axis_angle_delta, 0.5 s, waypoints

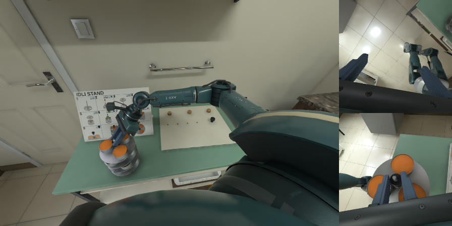R 457 -18 199, 0 71 -71, 100 0 0, 23. L 277 401 502, 0 0 -100, 0 -100 0, 110. Base. Head -34 41. Camera 99 -48 595, 62 -42 -66, -56 -83 0

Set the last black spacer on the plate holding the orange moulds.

right position: 0.0 0.0 -0.1; rotation: 0.47 -0.10 -0.88 0.2; gripper: 3.8
left position: 0.0 0.0 0.0
base: 0.0 0.0 0.0
head: 0.1 0.0
